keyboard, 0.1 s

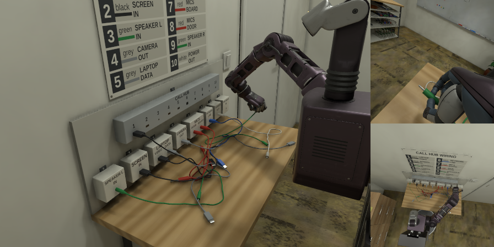R 314 479 1209, 15 95 27, 88 0 -48, 1, tips 14 29 89, 16 48 91, 5 37 53, -9 36 47, -18 35 43. Base. Camera 1422, -2 40 92, 100 5 0

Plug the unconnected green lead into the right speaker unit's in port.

> x1
